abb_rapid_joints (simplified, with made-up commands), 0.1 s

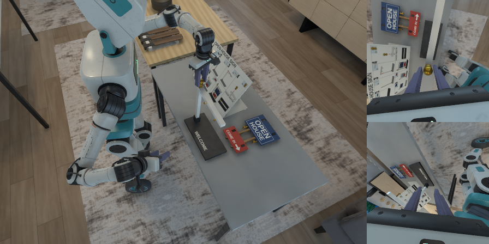R joints -44 37 81 130 -66 103 106, 230 -388 293, 45 54 -71, -89 33 -31, 42. L joints 107 -2 -83 69 -77 104 -161, 448 -55 371, 0 2 -100, -81 -59 -1, 36. Torso joints 384. Base. Camera 275 -830 1190, 6 55 -83, 99 -11 0
T_ROB_R: MoveAbsJ [-43.6,36.7,81.2,130.1,-65.9,102.6,106.2], v10, fine, tool0;
T_ROB_R: g_MoveTo 42.3;
T_ROB_L: MoveAbsJ [106.9,-1.7,-82.5,68.7,-76.6,103.7,-161.2], v10, fine, tool0;
T_ROB_L: g_MoveTo 36.1;
Set_torso [383.7];
Set_base [0.0,0.0,0.0];

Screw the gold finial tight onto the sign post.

T_ROB_R: MoveAbsJ [-43.6,36.7,81.2,130.1,-65.9,102.6,106.1], v10, fine, tool0;
T_ROB_L: MoveAbsJ [108.3,-1.5,-84.6,69.0,-74.8,102.2,-149.4], v100, fine, tool0;
T_ROB_L: g_MoveTo 41.6;
